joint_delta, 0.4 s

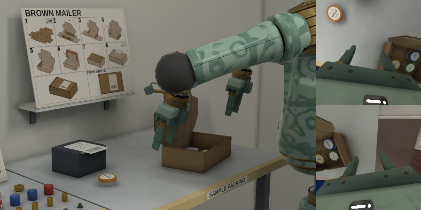R joints 45 64 -56 135 89 -109 102, 367 -268 929, 21 -1 -98, -7 -100 0, 60. L joints 75 37 -91 113 80 -95 104, 457 126 901, 31 -3 -95, -9 -100 0, 72. Torso joints 358. Base. Camera -103 1425 1280, 40 -90 -19, -91 -41 1

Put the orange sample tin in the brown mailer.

R501500500500500499501500 L493602546406517606268504 B500500500
